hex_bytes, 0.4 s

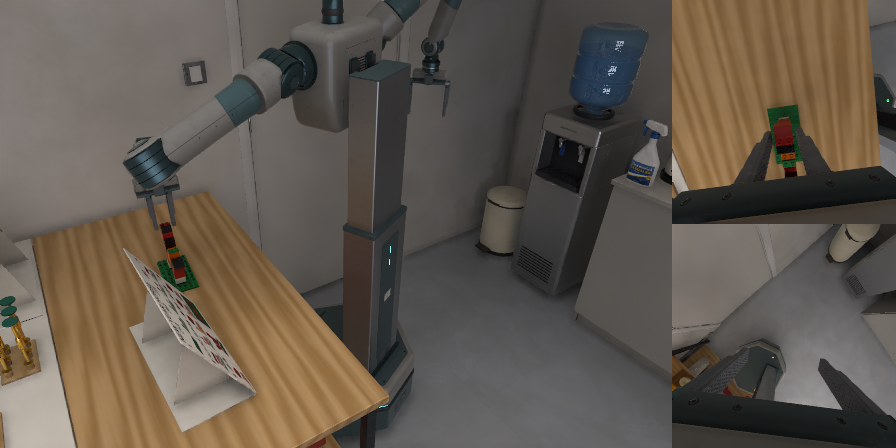R 362 704 1976, 0 100 0, 96 0 -26, 128. L -554 864 1385, 0 100 0, 88 0 47, 43. Base. Camera 1030, 0 53 85, 100 0 0

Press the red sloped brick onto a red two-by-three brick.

7FD7FC7FE80080080000078B8E756B800800800A94800800800
